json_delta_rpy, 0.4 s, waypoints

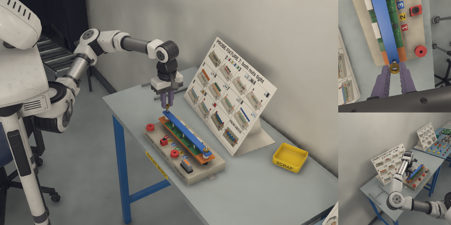R 659 -42 135, 0 0 -100, -99 -17 0, 19. Base. Camera 178 -1259 1097, 30 74 -61, 93 -37 0

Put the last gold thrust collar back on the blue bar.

{"arm": {"position": {"x": 0.0, "y": 0.0, "z": -22.0}, "rotation": {"roll": 0.2, "pitch": -0.4, "yaw": -0.2}, "grip": 0.00}}
